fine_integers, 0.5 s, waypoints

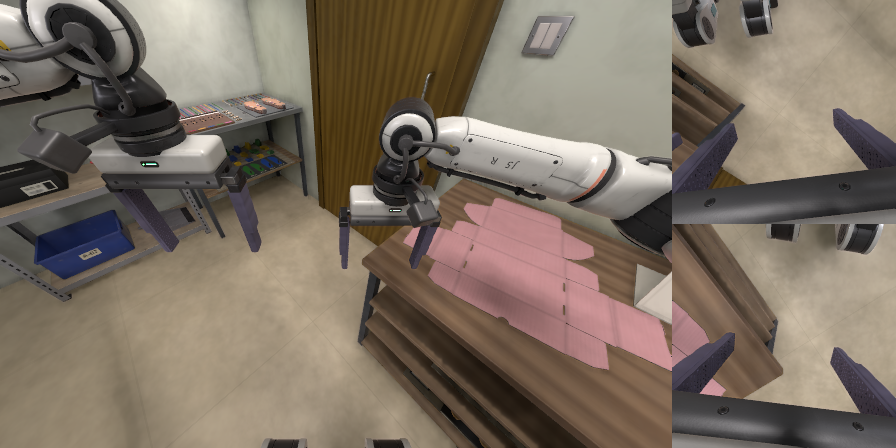R 433 -87 812, 0 0 -100, 0 100 0, 128. L 399 201 904, 0 0 -100, 0 100 0, 128. Base. Head 0 43. Camera 154 0 1173, 73 0 -68, 0 -100 0
43274,-8698,81168,-11,-31409,-4,12800,39946,20093,90384,62,31400,-37,12800,0,0,0,7,7498

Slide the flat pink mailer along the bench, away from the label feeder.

43198,-8651,81214,-1,-31420,-4,12800,39857,20105,90424,62,31393,-40,12800,4432,0,-80,10,7497
